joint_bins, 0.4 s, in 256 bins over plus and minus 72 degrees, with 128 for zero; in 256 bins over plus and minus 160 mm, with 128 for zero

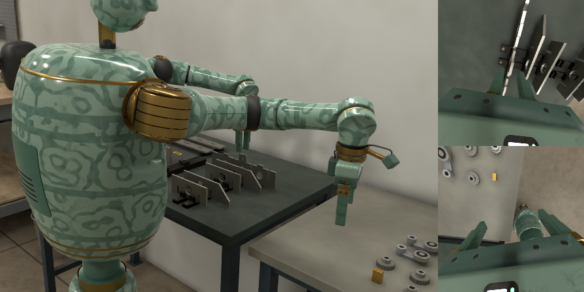R joints 82 -20 79 108 -38 -124 17, 392 -446 188, 0 0 -100, -86 -50 0, 110. L joints 91 16 -102 54 -113 93 -70, 597 149 123, 1 0 -100, -98 -18 -1, 28. Torso joints 408. Base. Camera -423 -1029 650, 58 75 -32, 80 -61 3

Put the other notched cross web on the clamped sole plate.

128 128 128 128 128 128 128 255 126 127 128 126 128 127 127 65 128 128 128 128
